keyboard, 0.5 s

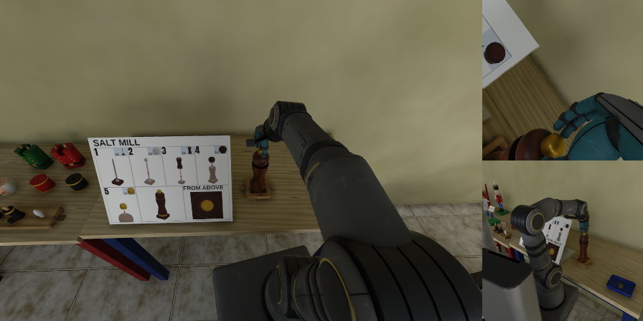R 64 428 435, 1 100 -1, -21 1 98, 33, tips 12 17 104, 20 62 105, 5 62 105. Base. Camera 1446, 0 74 67, 100 0 0

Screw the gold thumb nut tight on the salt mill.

> q58 x1
